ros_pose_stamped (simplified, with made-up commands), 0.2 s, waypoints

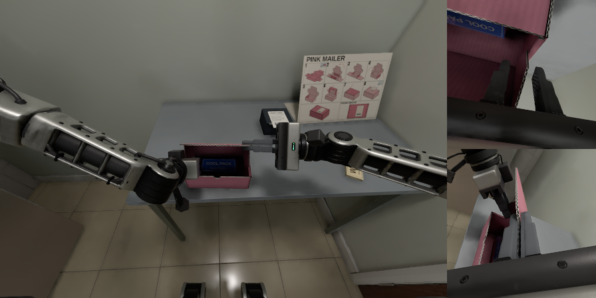R 391 -59 217, 14 98 -12, 72 -2 69, 2. L 417 116 116, 74 -2 -67, 0 100 -3, 30. Base. Head 0 49. Camera 118 0 513, 66 0 -75, 0 -100 0
right_pose: {position: {x: 0.3910, y: -0.0592, z: 0.2169}, orientation: {x: -0.339, y: -0.668, z: -0.627, w: 0.212}}
right_gripper: {position: 0.0018}
left_pose: {position: {x: 0.4166, y: 0.1159, z: 0.1165}, orientation: {x: -0.007, y: 0.914, z: -0.013, w: 0.405}}
left_gripper: {position: 0.0301}
base: {forward: 0.0000, left: 0.0000, turn_left: 0.000}
head: {pan: 0.001, tilt: 0.849}

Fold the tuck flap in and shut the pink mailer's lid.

right_pose: {position: {x: 0.3908, y: -0.0600, z: 0.2168}, orientation: {x: -0.340, y: -0.670, z: -0.626, w: 0.209}}
right_gripper: {position: 0.0001}
left_pose: {position: {x: 0.3916, y: 0.1455, z: 0.1451}, orientation: {x: -0.007, y: 0.916, z: -0.010, w: 0.401}}
base: {forward: -0.0005, left: 0.0000, turn_left: 0.000}
head: {pan: -0.008, tilt: 0.846}
